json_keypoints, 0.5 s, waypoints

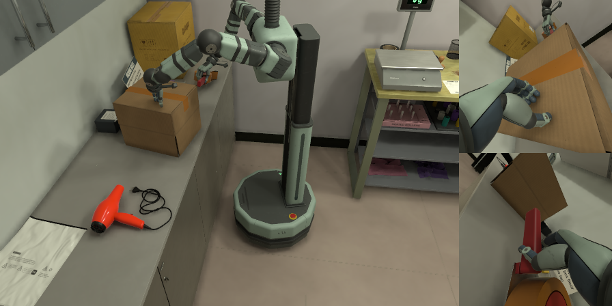R 387 -392 882, 32 17 -93, 70 62 35, 0, tips 37 37 98, 15 53 106, 4 37 102, -9 40 99. L 573 115 1066, 0 0 -100, -14 99 0, 36, tips 13 -16 105, 18 -66 105, 3 -63 105, -10 -66 102. Base. Camera 350 1501 1895, -4 -76 -64, -99 9 -4
{"right": {"points": [349.1, -413.0, 994.4, 380.0, -398.6, 878.9, 394.0, -386.2, 885.9], "thumb": [37.3, 37.4, 98.4], "index": [14.8, 52.6, 105.7], "middle": [3.5, 37.1, 101.9], "ring": [-9.3, 40.5, 99.0]}, "left": {"points": [573.1, 115.2, 1185.8, 569.0, 142.9, 1065.8, 576.8, 87.8, 1065.7], "thumb": [13.4, -16.1, 104.5], "index": [17.7, -66.2, 105.1], "middle": [2.8, -62.5, 105.0], "ring": [-10.1, -66.3, 101.9]}, "base": [0.0, 0.0, 0.000]}

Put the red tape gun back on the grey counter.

{"right": {"points": [364.9, -419.7, 944.0, 366.7, -432.7, 824.2, 381.2, -418.0, 824.6], "thumb": [22.5, 72.8, 72.6], "index": [15.7, 18.6, 87.4], "middle": [4.6, 29.8, 96.9], "ring": [-9.3, 40.4, 98.9]}, "left": {"points": [573.5, 117.3, 1175.6, 568.0, 146.7, 1055.6, 576.5, 87.5, 1055.6], "thumb": [12.3, -13.9, 104.8], "index": [17.7, -67.2, 106.1], "middle": [3.7, -65.2, 105.4], "ring": [-10.2, -66.7, 101.9]}, "base": [0.3, 0.4, 0.000]}
